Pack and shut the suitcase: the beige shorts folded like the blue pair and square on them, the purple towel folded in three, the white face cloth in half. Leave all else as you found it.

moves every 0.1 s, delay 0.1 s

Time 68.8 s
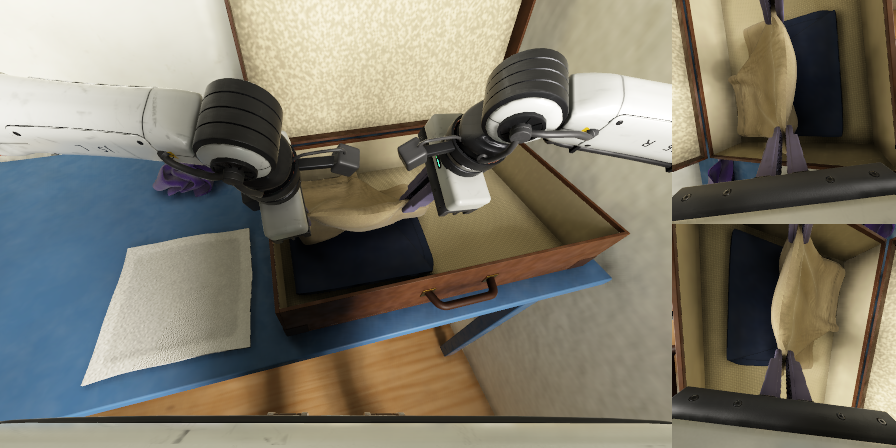C552 R533591331487592536486463592008e613533282 L485591322507591540523538410008e405526294 E500552

R503514484497500499500 L504515484497501500500
R503515484497500499500 L503515484497500500500
R503516485497500499500 L502516484497500499500
R503517485497500499500 L503516485497501499500
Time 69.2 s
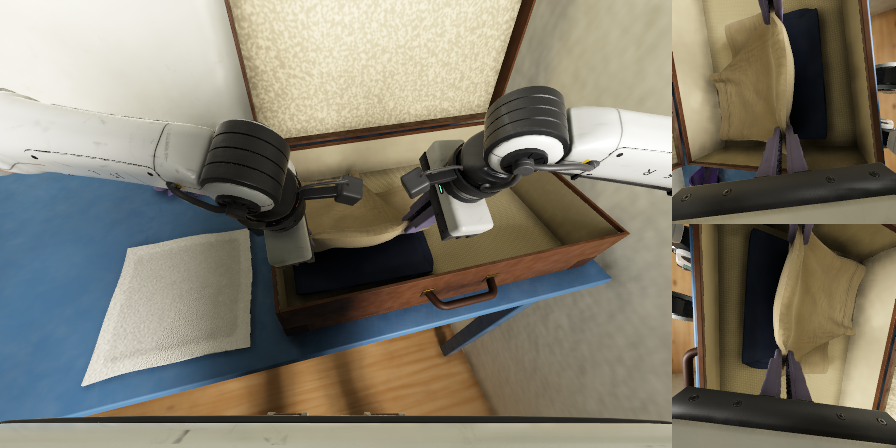C552 R534598324487594532485467593008e615535281 L486598315508593536522533408008e406529295 E500552

R503517485496499499500e503504497 L503516486497501500500
R503516487e503502497 L502516487497500500500
R502514489497500500500 L502515489497500499500
R501511491 L501511491
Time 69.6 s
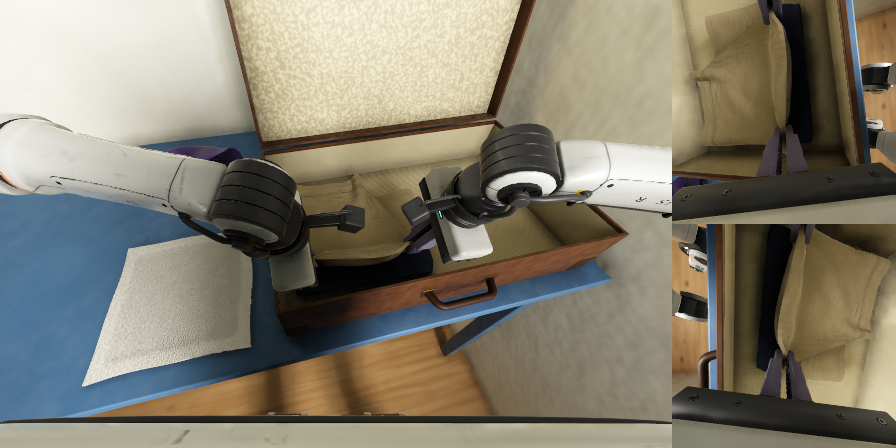C552 R535606318488595528484471594008e616537280 L487606309509594532522529407008e407534296 E500552

R501507495498500499500 L501506494498500500500
R501504497 L501504497
L500502499
hold
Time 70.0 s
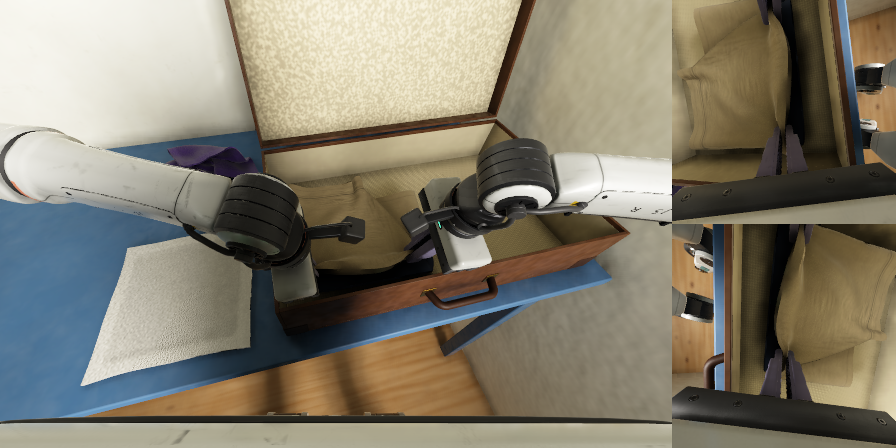C552 R536608316488596526484473595008e616538280 L488608307509595530522527406008e408535296 E500552

hold
R500501498 L500501498
R501502497 L501502497
R501502496500500500500 L501503497
R501502497 L501502497
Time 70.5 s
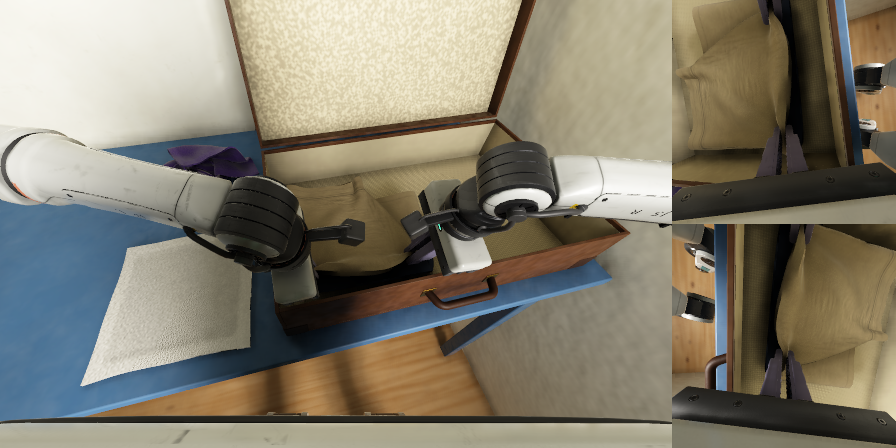C552 R536609315488596526484473595008e616538279 L488609306509595530522527406008e408535296 E500552

R501502498
L500501499
hold
hold
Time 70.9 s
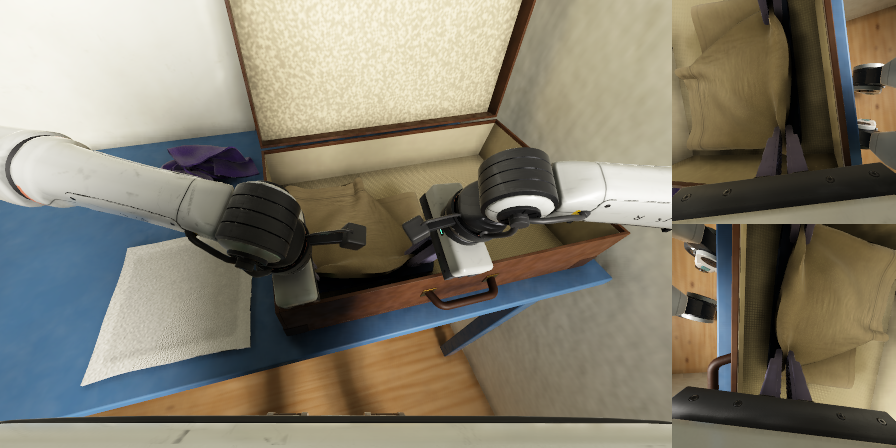C552 R536609315488596526484472595008e617538279 L488609306509595530522528406008e408535296 E500552

R500500499500500500522 L500501499500500500522
hold
hold
L500500500
hold
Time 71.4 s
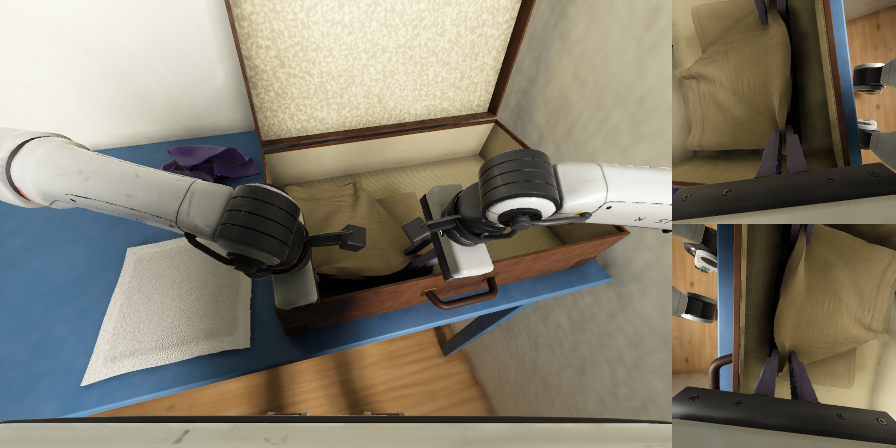C552 R536609314488596526484472595030e617538279 L488609306509595530522528406027e408535296 E500552

hold
hold
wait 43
R500499500500500500503 L500499499500500500503
R501492498 L500492497
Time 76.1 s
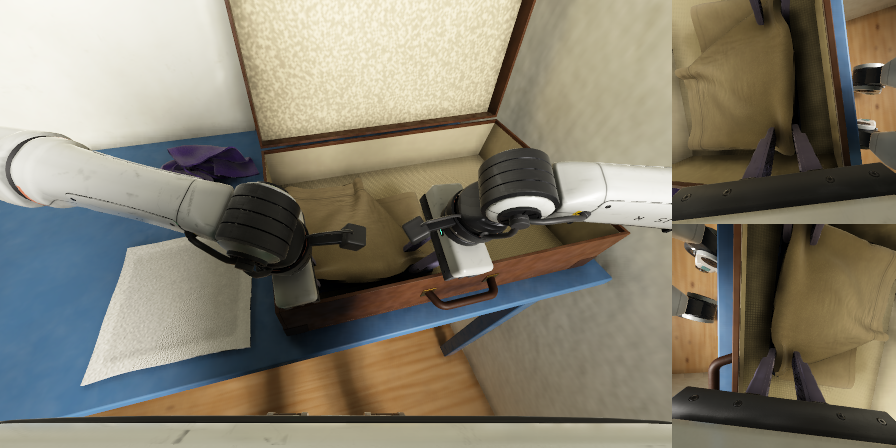C552 R536609315488596526484472595030e617538279 L488609306509595530522528406030e408535296 E500552

R501484495500500500507 L501484495500500500506
R501475494 L501475494
R501468495500500500503 L500468494500501500504
R502465496 L498465496e499477497
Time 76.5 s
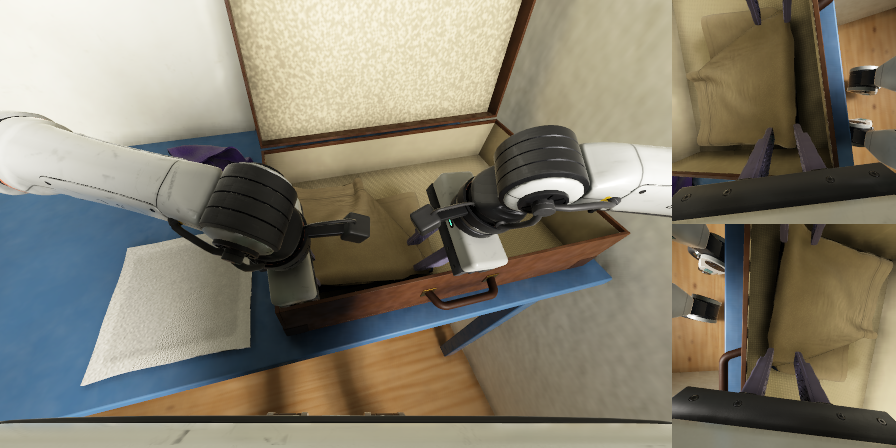C552 R537598312488596526484472595040e618534278 L488598303509595530521528406040e408530296 E500552

R503466498500500500504 L496466498500501501503
R503469502500502500500 L490468499500504503500
R503473506500503500503 L484470501500507504503
R504476508501503499500 L478473503500507504500
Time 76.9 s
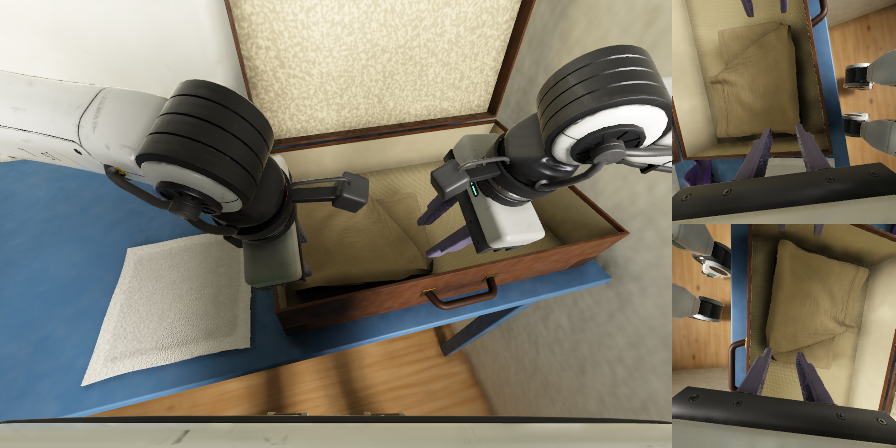C552 R538584313489596527487472595047e618528277 L484584303508595530515529405046e404521293 E500552

R505479508501503499503 L474477503500507504504
R506482508501504499500 L471481504500507504500
R507484508501504499503 L470483506500507504500
R508486507501504499500 L468486508500504504500
